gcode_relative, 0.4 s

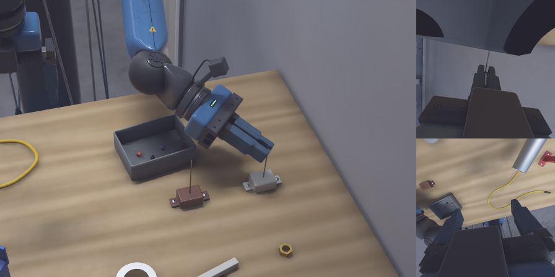R 611 -9 242, 0 0 -100, 0 -100 0, 94. L 622 362 83, 60 73 -32, -77 64 0, 8. Camera 1355 82 905, -67 17 -72, 20 98 5

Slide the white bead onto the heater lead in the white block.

T1 G91 G1 X0.0 Y0.1 Z0.0
T2 G91 G1 X0.1 Y0.3 Z-10.3 A-12.1 B10.0 C-1.1 S6.4
